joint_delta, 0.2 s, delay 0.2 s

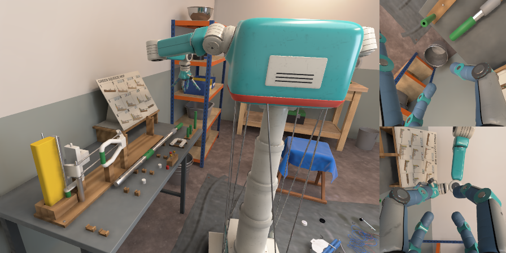R joints 74 33 -93 120 118 21 -3, 308 125 433, 3 100 -3, 71 0 70, 42, tips 0 -28 123, 28 0 123, 0 28 123, -28 0 123. L joints 38 73 -43 97 75 -75 17, 478 442 279, 17 -2 -98, -96 21 -17, 32, tips 0 22 123, 93 0 111, 0 -23 123, -92 0 112. Torso joints 623. Base. Camera -920 295 584, 93 7 -37, 9 -99 4

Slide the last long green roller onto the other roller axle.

R499500500500499500500501t500500499i500500500m500500500r500500500 L332313718529383504615501t500500500i503500497m500500500r496500496 B500500500
